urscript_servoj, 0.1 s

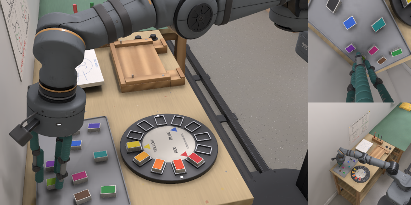R joints 6 -21 81 20 -25 80 80, 783 128 776, 21 1 -98, -98 -6 -21, 33. Torso joints 686. Camera 690 660 1321, -18 -79 -59, -98 22 0
servoj([0.1021, -0.3718, 1.4101, 0.3505, -0.4413, 1.3926, 1.3955])
rq_move(188)
set_torso([0.686])

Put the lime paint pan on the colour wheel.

servoj([0.1485, -0.4290, 1.4256, 0.3499, -0.4287, 1.3578, 1.4210])
